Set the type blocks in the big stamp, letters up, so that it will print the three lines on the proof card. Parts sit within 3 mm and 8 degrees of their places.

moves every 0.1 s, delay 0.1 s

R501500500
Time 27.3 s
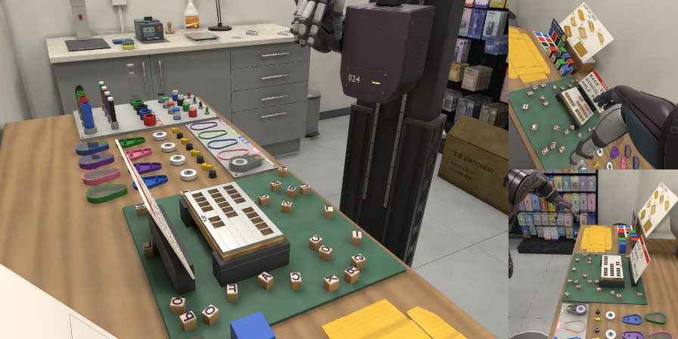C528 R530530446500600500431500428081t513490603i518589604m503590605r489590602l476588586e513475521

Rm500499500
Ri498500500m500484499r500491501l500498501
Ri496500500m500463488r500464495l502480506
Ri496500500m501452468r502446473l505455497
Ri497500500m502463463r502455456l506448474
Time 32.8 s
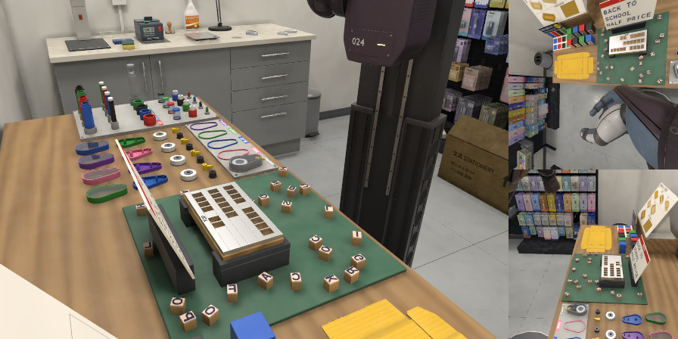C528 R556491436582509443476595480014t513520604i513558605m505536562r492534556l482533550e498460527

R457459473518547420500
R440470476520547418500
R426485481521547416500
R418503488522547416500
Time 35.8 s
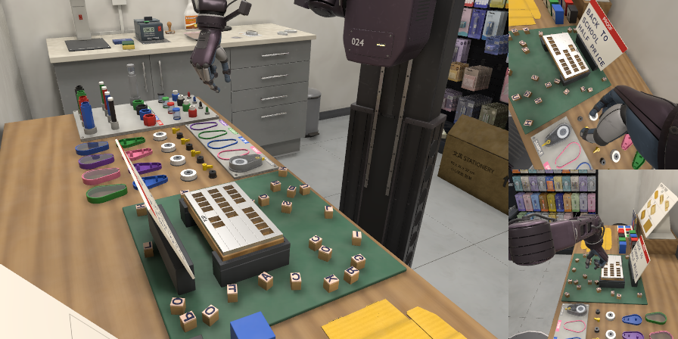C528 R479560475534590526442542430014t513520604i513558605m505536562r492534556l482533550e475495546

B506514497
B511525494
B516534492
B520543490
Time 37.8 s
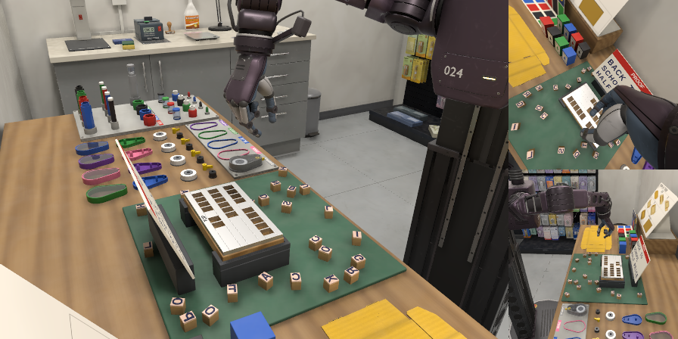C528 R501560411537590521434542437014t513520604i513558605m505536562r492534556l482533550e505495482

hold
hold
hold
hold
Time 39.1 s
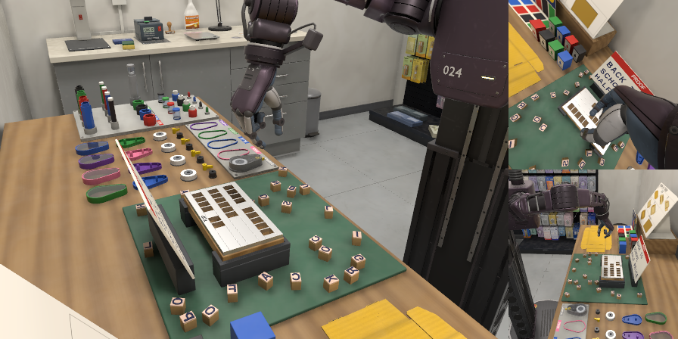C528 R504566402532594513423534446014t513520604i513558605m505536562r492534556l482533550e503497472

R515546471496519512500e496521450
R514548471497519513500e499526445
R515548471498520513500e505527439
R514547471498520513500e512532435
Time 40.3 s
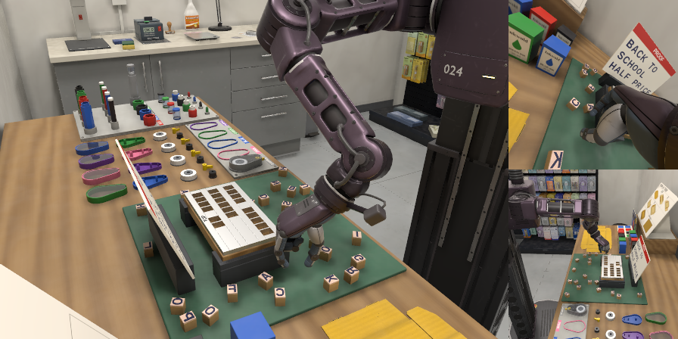C528 R514607378500600500400500494014t513520604i513558605m505536562r492534556l482533550e511522426

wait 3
R501500500
R501499499
R500497498
R497494495
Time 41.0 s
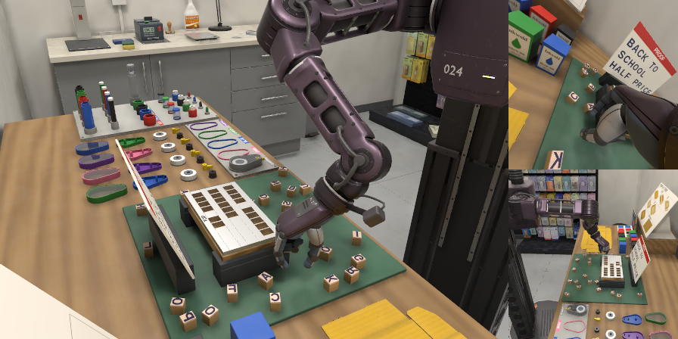C528 R514607378500600500400500494014t513520604i513558605m505536562r492534556l482533550e511523426

R492494489500501500500
R487496482499502500500e505497492
R485499478500503500500e507500490
R484500478
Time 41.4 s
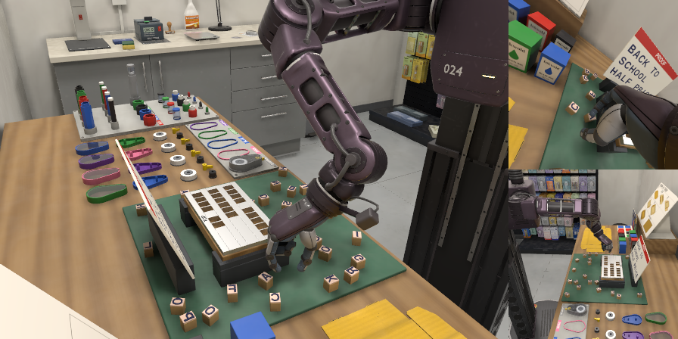C528 R509605371500600500400500496014t513520604i513558605m505536562r492534556l482533550e513521423

R488502483500502500500
R493503489
R497504495
R500504498
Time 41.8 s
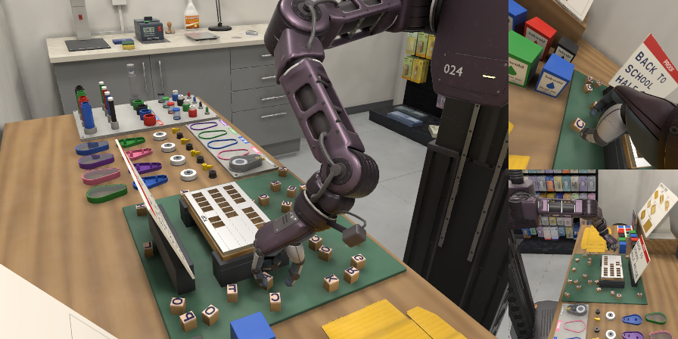C528 R505607366501600500400501498014t513520604i513558605m505536562r492534556l482533550e515524421

hold
hold
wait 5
R501499501
hold
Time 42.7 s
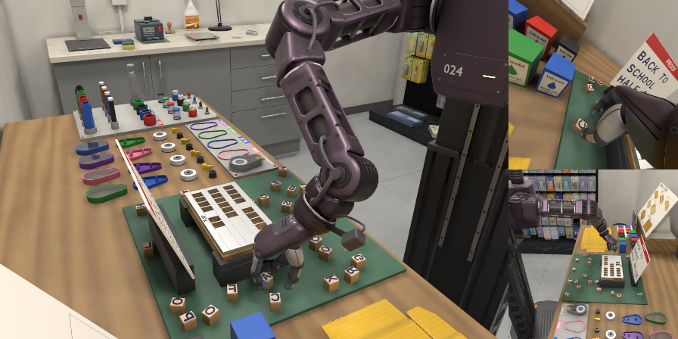C528 R505608366500600500400500498014t513520604i513558605m505536562r492534556l482533550e515525421

hold
hold
R501504500t500501500
R501509501500499501500t501509498i501493499m500500499r500500499l500500499
R502513501t500502500i500499500m500501500r500500499l501500500
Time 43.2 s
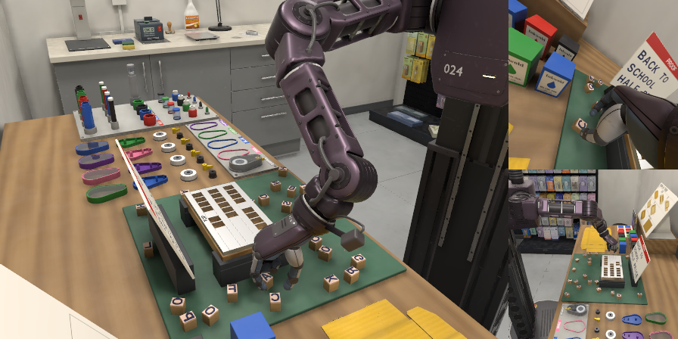C528 R504609366500600500400500498014t513521604i513558605m505536562r492534556l482533550e515525421

R502513500t501512497i501490498m500500499l500500499
R502511500t499497501i499502501m500500501r500500501l501500500
R501507500t500508498i501492498m500500499r500500499l500500499
Rt499494501i499505501m500500501r500500501l500500501
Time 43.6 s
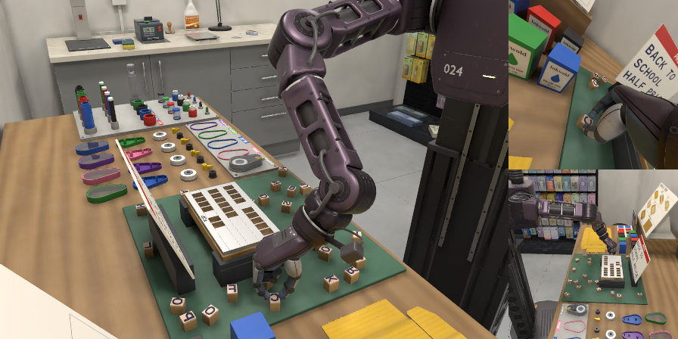C528 R505614367500600500400500497006t513526604i513553605m505536562r492534555l482533550e516529420

Rt500495501
Rt500494501i499506501
Rt500497501i500502501
Rt500499500
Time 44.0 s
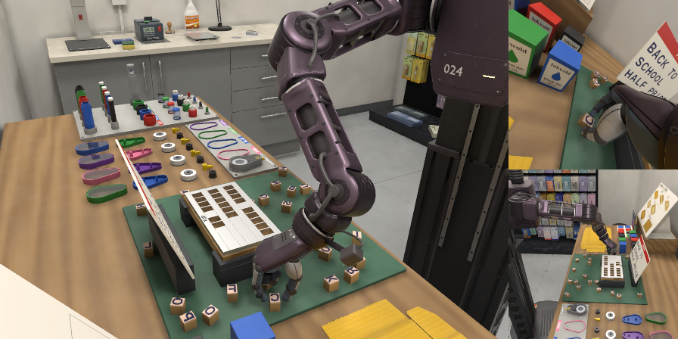C528 R505614367500600500400500497013t512521605i513558606m506536563r492534556l482533550e516530420

Rt500506500i500495500
Ri500494500
Ri500493500
Rt500505500i501494500
Rt500502499i500496499
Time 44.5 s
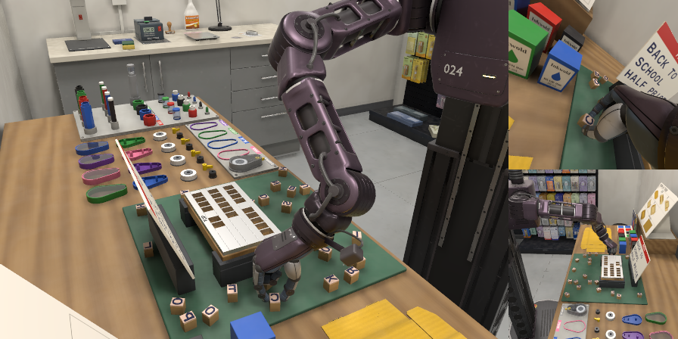C528 R505614367500600500400500497006t513526605i513553606m506536563r492534556l482533550e516530420

Rt501507498i502492497m500500499r500500498l500500499
Rt501512496i502488495m500500497l501500498
Rt501514495i502487495r500500497
Rt502515495m500500497l501500498
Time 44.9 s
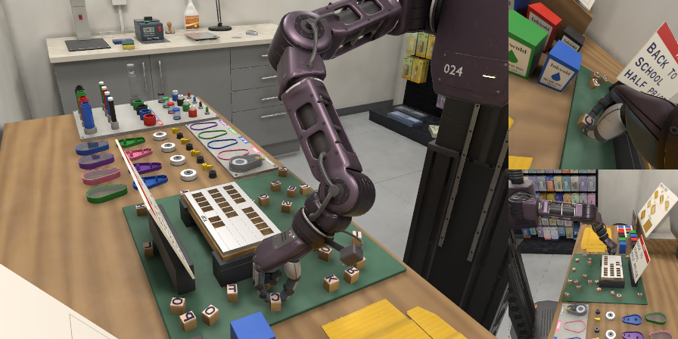C528 R504614367500600500400500497004t513526604i513550605m506536561r492534554l482533549e516530420

Rm500500497r500500498l501500498
Rt501513496r500500498
Rm500500497r500500498l500500498
R501495500
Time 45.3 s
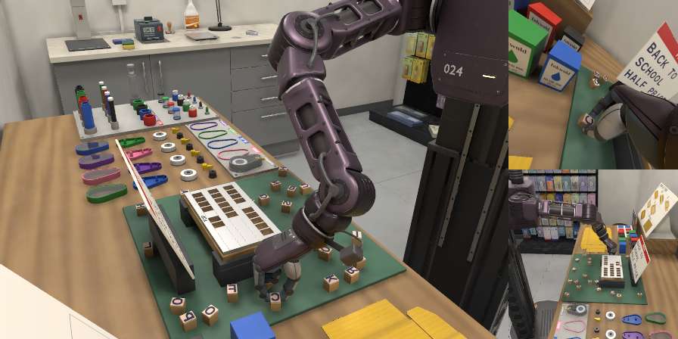C528 R505614367500600500400500497004t513527604i513550605m506537558r492533552l483533547e516530420

R501488500t502514496m500500497r500500498l500500498
R501482501500497499500e494484504
R501480504499492497500e489480511
R500480507499485495500m500501498r500501498l500501498e484478521
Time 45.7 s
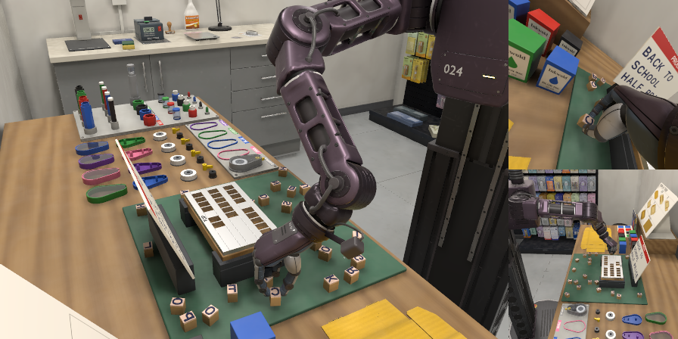C528 R505609367501600500400501495004t513527604i513550605m506537555r492533550l482533545e514524423

R498483511499479493500
R498486513499475491500e479489537
R497487514500472491500e479491540
R497487514501470490500r500501499l500501499
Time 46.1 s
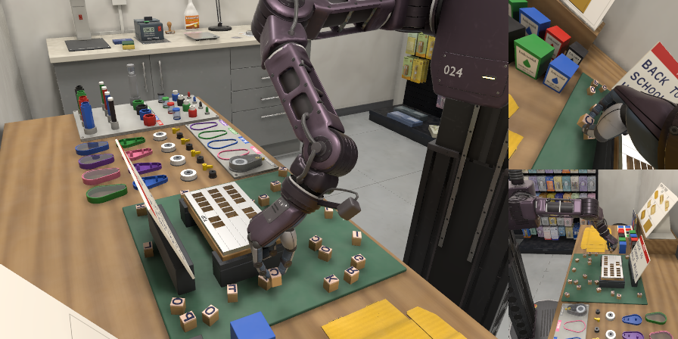C528 R504603371511599500407510466005t513527604i513550605m506538553r492534548l482534543e506519436

R497486513502469490500e487493536
R498487513503470490500
R499488513504470491500
R498488513504470491500r499501499
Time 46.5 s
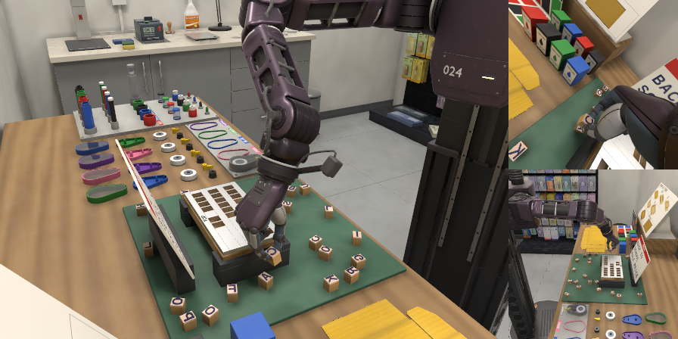C528 R503598376521597508427521435005t513527604i513551605m506538553r492535547l482535543e503516446

R498488513506470492500
R499487513506470493500
R499487513507470494500
R500490514506469494500
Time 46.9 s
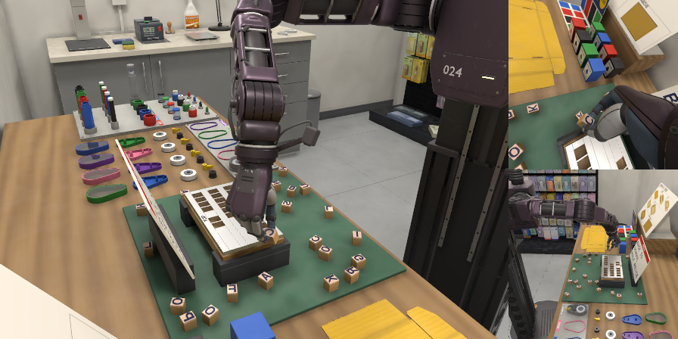C528 R502593383525593527466534412005t513527604i513551605m506538553r491536547l482535543e501515452

R500492515504469495500
R500495516500469496500
R500499517496469497500
R499502518493471496500
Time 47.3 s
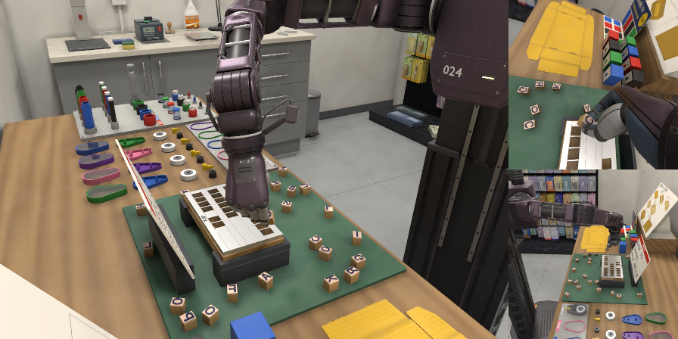C528 R501590389516591538507538408005t513527604i513551605m506538553r491536547l482535543e501519456

R499503516493475495500e499511515
R499503513494480495500e499509509
R500503509495485497500e500507507
R501503506497490498500e500507505
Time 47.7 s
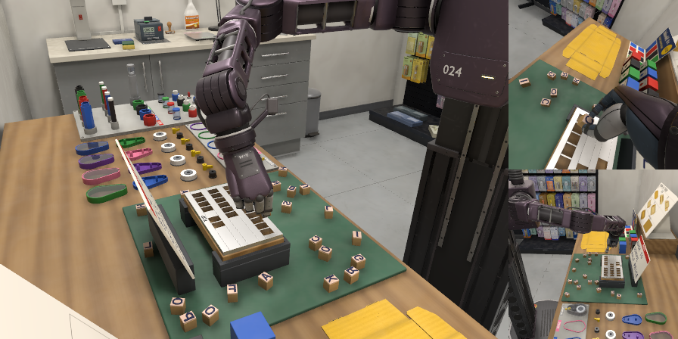C528 R500591395511593535536529411005t513527604i513551605m506538553r491536547l482535543e500522459

R501503503498495499500e500503501
R502504501500498499500
hold
hold
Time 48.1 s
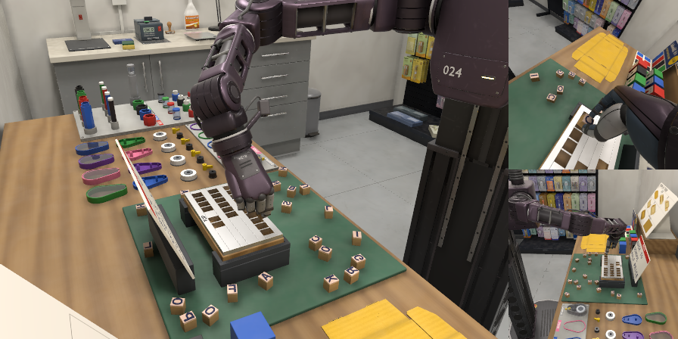C528 R500593396510594533545525414005t513527604i513551605m506538553r491536547l482535543e500524460

hold
R501499500
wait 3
R501500499499500501500
R500501498
